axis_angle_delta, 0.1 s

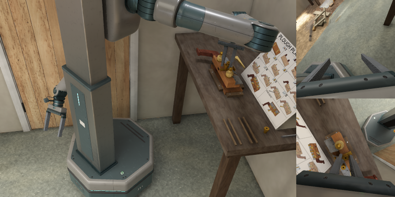R 469 -414 918, 0 0 -100, -34 94 0, 29. L -256 251 392, -56 -31 -77, -17 95 -26, 128. Base. Camera -753 -1030 1845, 53 51 -67, 71 -70 3

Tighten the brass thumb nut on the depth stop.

right position: 0.0 0.0 0.0; rotation: 0.03 0.26 -0.97 0.1; gripper: 0.0
left position: 0.0 0.0 0.0
base: 0.0 0.0 0.0
